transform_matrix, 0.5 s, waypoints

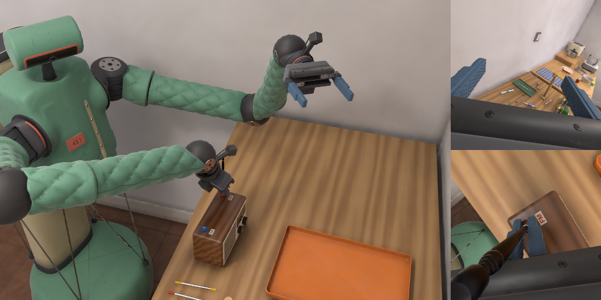R 675 7 144, 10 43 -90, 97 -23 0, 9. L 937 32 536, 72 -69 -7, -68 -73 7, 110. Base. Camera 1190 -929 1171, -37 68 -63, 88 47 0
right matrix: 0.209 0.973 0.100 0.675 0.873 -0.231 0.430 0.007 0.442 -0.002 -0.897 0.144; gripper: 0.009
left matrix: 0.101 -0.683 0.724 0.937 0.002 -0.727 -0.686 0.032 0.995 0.071 -0.072 0.536; gripper: 0.110
base: 0.000 0.000 0.000

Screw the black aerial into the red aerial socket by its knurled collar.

right matrix: 0.751 0.550 0.366 0.676 0.495 -0.835 0.240 0.006 0.438 0.001 -0.899 0.145; gripper: 0.000
left matrix: 0.101 -0.683 0.724 0.937 0.003 -0.727 -0.686 0.033 0.995 0.071 -0.071 0.536
